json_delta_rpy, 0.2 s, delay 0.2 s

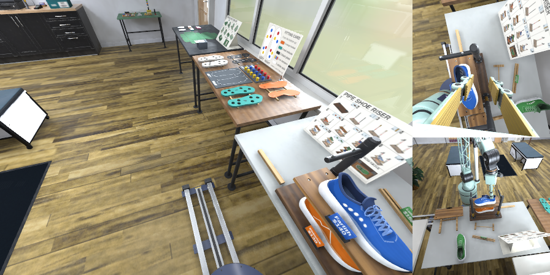R 547 -63 413, 8 8 -99, 57 -82 -2, 50. Base. Head 37 48. Camera 42 258 731, 53 41 -74, 61 -80 0

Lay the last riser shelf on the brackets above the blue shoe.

{"arm": {"position": {"x": -25.2, "y": -33.6, "z": -7.7}, "rotation": {"roll": 1.0, "pitch": -1.2, "yaw": 4.9}, "grip": 0.66}}
